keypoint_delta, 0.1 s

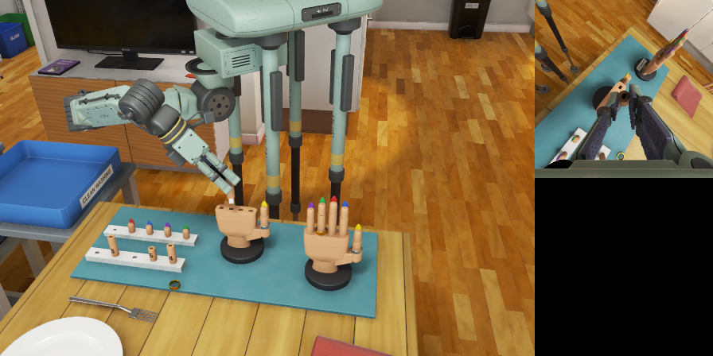R -109 596 890, 62 79 1, 38 -30 -88, 16. Base. Camera 1622, -2 55 83, 100 3 0

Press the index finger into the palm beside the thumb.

R531515490513487511493507535 B500500500
